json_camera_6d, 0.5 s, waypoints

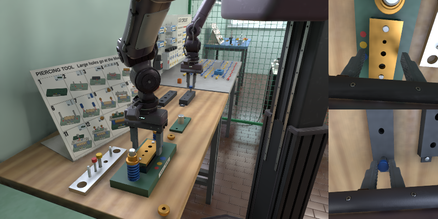R 144 -130 1243, 0 92 39, -94 -14 32, 19. L -50 111 670, 0 92 39, -93 -14 33, 64. Base. Camera 427, 0 -92 -39
{"right": {"position": [0.144, -0.130, 1.243], "rotation": [-0.354, 0.366, -0.861, -0.935, -0.142, 0.325], "gripper": 0.019}, "left": {"position": [-0.050, 0.111, 0.670], "rotation": [-0.355, 0.362, -0.862, -0.935, -0.142, 0.326], "gripper": 0.064}, "base": [0.000, 0.000, 0.000]}

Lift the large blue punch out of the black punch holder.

{"right": {"position": [0.144, -0.130, 1.243], "rotation": [-0.361, 0.358, -0.861, -0.932, -0.142, 0.332], "gripper": 0.000}, "left": {"position": [-0.124, 0.086, 0.651], "rotation": [-0.347, 0.364, -0.864, -0.938, -0.136, 0.319], "gripper": 0.072}, "base": [0.000, 0.000, 0.000]}
